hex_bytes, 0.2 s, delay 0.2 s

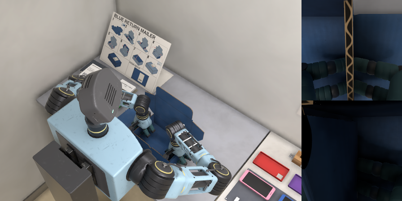R 134 1415 812, 13 99 -11, -71 17 68, 8, tips 19 -12 106, 19 12 105, -19 13 105, -19 -12 104. L -40 1414 975, 0 100 0, -73 0 69, 0, tips 18 6 106, 19 -7 106, -19 -5 105, -19 7 105. Base. Camera 1410, 0 77 64, 100 0 0

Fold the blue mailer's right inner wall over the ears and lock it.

800800800800800800EF88007E282880083B81F80083C8298007D8821800800800800800800FFF800800800800800800800800800800800800800800800
